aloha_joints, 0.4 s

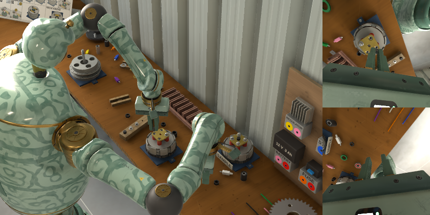R joints 107 82 -96 118 -124 111 44, 401 -403 151, -1 0 -100, -71 -71 0, 26. L joints 126 -11 -121 89 139 -68 150, 415 -88 117, 2 0 -100, -73 68 -1, 8. Torso joints 288. Base. Camera -287 -1234 1363, 41 64 -65, 82 -57 -4
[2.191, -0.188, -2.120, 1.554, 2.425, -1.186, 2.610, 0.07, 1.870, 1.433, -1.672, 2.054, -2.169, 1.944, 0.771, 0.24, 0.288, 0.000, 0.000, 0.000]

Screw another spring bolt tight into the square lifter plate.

[2.163, -0.194, -2.132, 1.543, 2.410, -1.172, 2.603, 0.00, 1.870, 1.433, -1.672, 2.055, -2.169, 1.944, 0.772, 0.24, 0.288, 0.000, 0.000, 0.000]
